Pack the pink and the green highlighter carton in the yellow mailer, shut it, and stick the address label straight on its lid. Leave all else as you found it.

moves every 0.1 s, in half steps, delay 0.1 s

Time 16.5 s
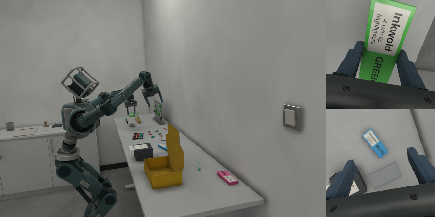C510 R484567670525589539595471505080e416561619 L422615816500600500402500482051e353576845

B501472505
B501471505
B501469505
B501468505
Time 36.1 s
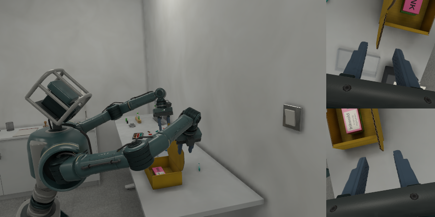C510 R520600528487587548597500525040e477573449 L498598609506597475403500475040e424569623

R500502502500500500496 L500502500500500500496
R498506506 L502508498
R495514514 L502516496e500502504
R495524522 L502528492e493508510
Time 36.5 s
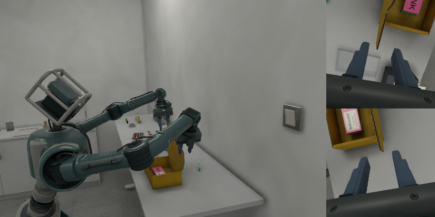C510 R520601528487587548597500525036e477573449 L499598608506597475403500475036e424569623

R494532528 L502534492
R492536528 L504538492
R493534524 L504536492
R495526516 L502526494
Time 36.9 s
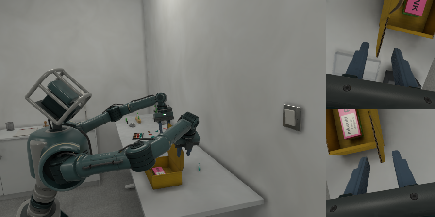C510 R518607534487587548597500525036e479575451 L499605607506597475403500475036e423572625

R497516510 L500514496
L500506498
L500502500
R500500500500500500464 L500500500500500500464
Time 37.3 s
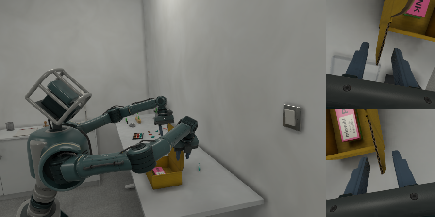C510 R518611536487587548597500525036e479577452 L500609606506597475403500475036e423574626

hold
hold
L500502500
hold
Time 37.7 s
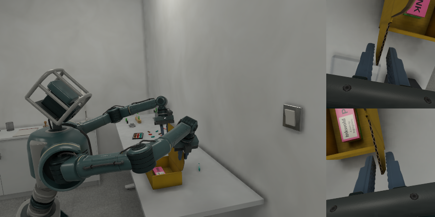C510 R518611536487587548597500525013e479577452 L500609606506597475403500475016e423574626

L500500500
hold
hold
R498500500500504500500 L498500500500496500500
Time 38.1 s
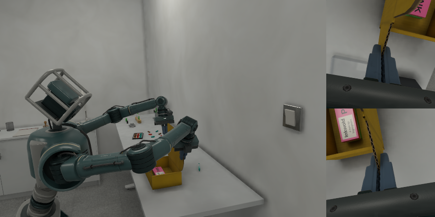C510 R518611536487587548597500525002e479577452 L500609606506597475403500475002e423574626

R496500500500510500500 L496498500500490500500
R492500500500518500500 L494498498500482500500
R490500497500526498500 L492498496500474500500
R488498497500530498500 L488498493500470500500
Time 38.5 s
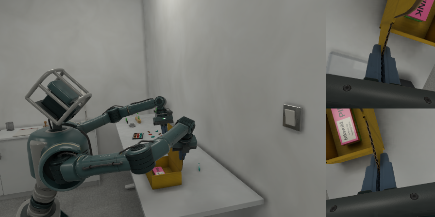C510 R516611536492587549599500515002e478576450 L499609606509597476406500465002e421574628

R488498499500534500500 L488498493498466500500e477492521
R488498501500536500500 L488498493498464500500
R488498501500536500500 L489498491498464500500
R486498503500536498500 L491498491498464500500
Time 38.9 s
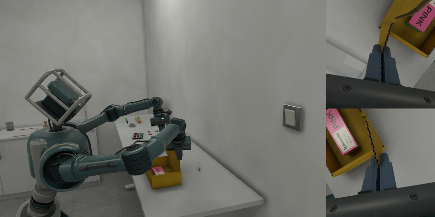C510 R514611536505587550599500489002e476575444 L496609604516597479418501442002e417573632

R486498503500536498500 L491500491498464500500
R486498503502534498500e491476491 L489500489500464500500
R488500505502534498500 L489500489500464500500
R488498507502536498500 L491500489498464498500
